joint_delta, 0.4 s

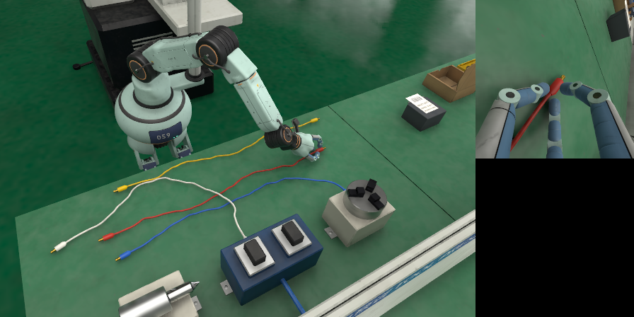R joints -28 49 88 -98 -41 109, 468 470 24, 0 79 -62, 87 31 39, 19, tips 0 -17 147, 15 9 147, -15 9 147. Torso joints 263. Base. Camera 1093 -252 951, -58 34 -74, 48 88 3

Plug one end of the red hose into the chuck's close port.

R500509495506501493488t500507500i494496500m507497500 B500500500
